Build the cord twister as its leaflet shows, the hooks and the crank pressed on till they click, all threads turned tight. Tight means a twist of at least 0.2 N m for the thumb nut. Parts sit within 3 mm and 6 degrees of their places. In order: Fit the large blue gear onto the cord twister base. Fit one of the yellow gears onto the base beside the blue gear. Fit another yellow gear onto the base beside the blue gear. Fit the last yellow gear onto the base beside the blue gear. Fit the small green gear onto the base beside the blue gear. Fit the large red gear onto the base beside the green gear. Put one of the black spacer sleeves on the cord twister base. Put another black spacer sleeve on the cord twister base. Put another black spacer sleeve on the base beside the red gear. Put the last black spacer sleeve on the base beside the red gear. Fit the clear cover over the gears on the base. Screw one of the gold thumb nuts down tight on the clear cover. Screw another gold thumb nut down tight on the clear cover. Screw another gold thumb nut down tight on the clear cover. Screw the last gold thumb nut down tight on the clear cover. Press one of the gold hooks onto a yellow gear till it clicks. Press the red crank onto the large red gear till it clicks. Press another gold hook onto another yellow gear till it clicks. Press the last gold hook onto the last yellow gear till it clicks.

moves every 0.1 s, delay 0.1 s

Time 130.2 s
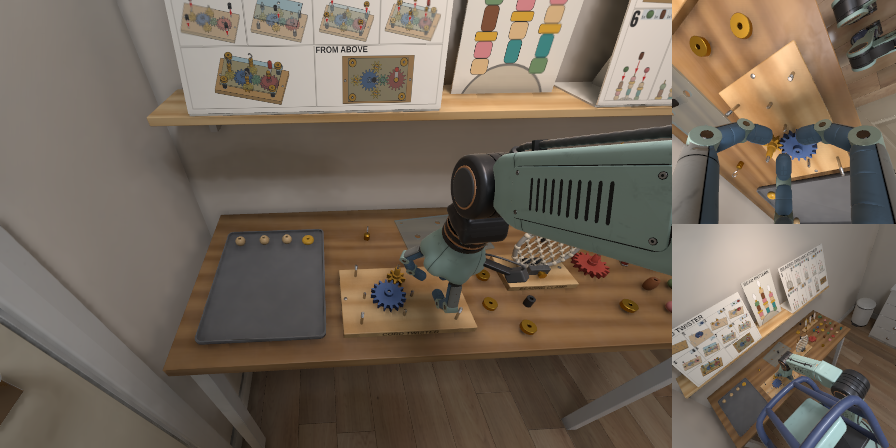C542 R545609325498598519416509447030t500478632i520512632m480511632e554512235 E497542

B499465500
B499464500
B499463500
B499462499
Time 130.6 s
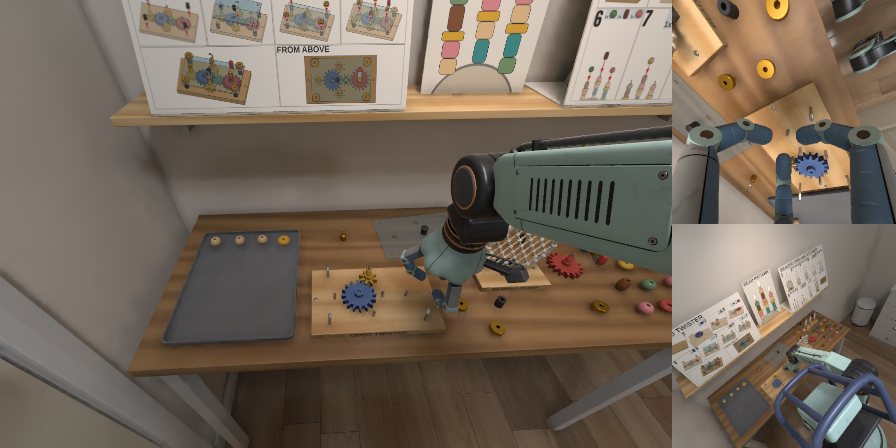C542 R545609325498598519416509447030t500478632i520512632m480511632e553512235 E497542

B499461499
B499462500
B499462500
B499462500
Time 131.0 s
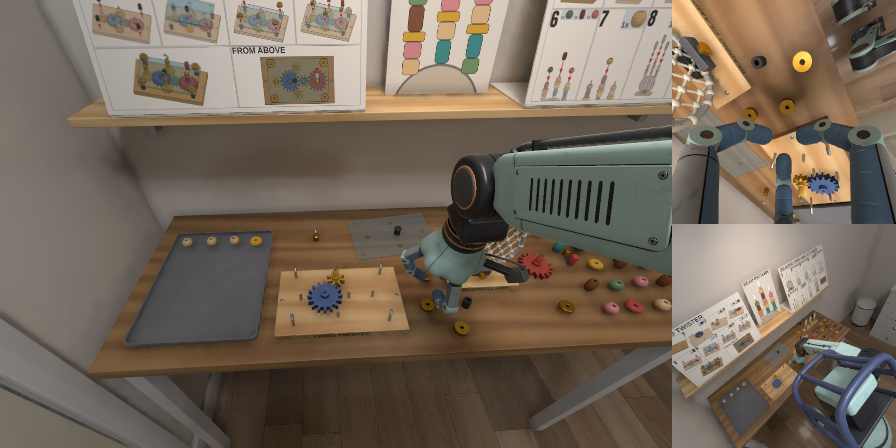C542 R545609325498598519416509447030t500478632i520512632m480511632e553512235 E497542

B499463500
B499465500
B499468500
B499469499
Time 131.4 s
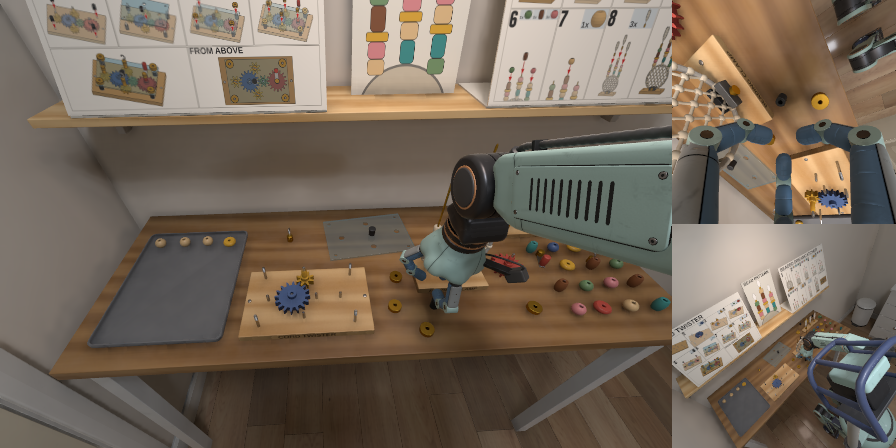C542 R545609325498598519416509447030t500478632i520512632m480511632e553512235 E497542

B499471499
B499474500
B499478500
B499482500
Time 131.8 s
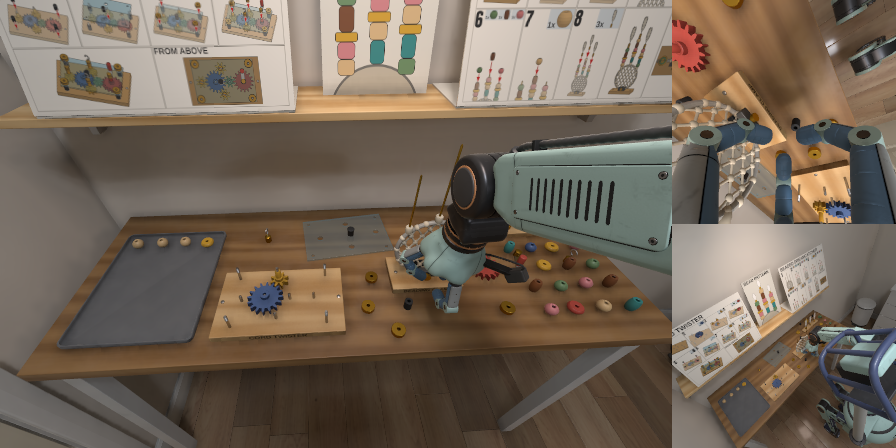C542 R545610325498598519416509447030t500478632i520512632m480511632e553512235 E497542

B500485500
B500488500
B500491500
B500495500
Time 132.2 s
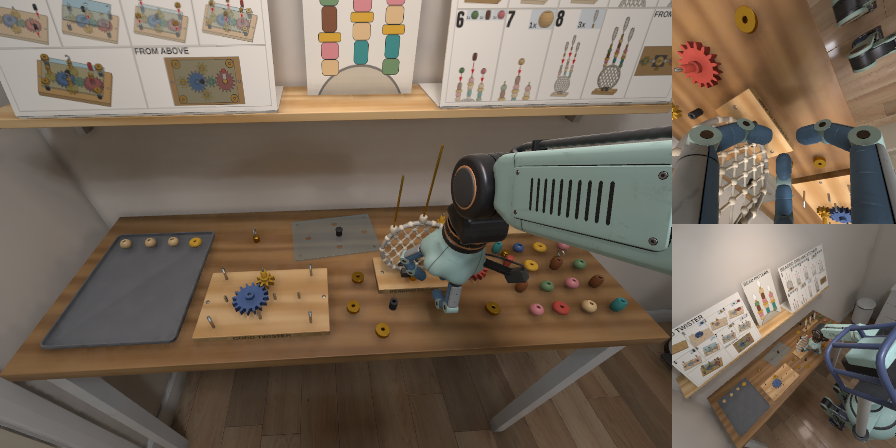C542 R545610325498598519416509447030t500478632i520512632m480511632e553512235 E497542

hold
hold
hold
hold
